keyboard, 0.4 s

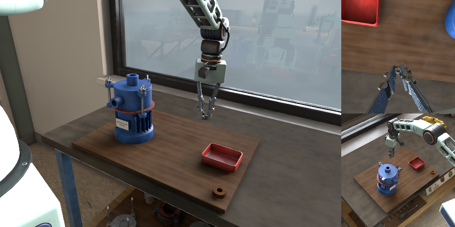R 133 348 752, 0 100 1, -99 0 14, 16. Base. Camera 423, 2 42 91, 100 -4 0

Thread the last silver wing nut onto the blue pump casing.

> a54 r57 w3 q48 x8
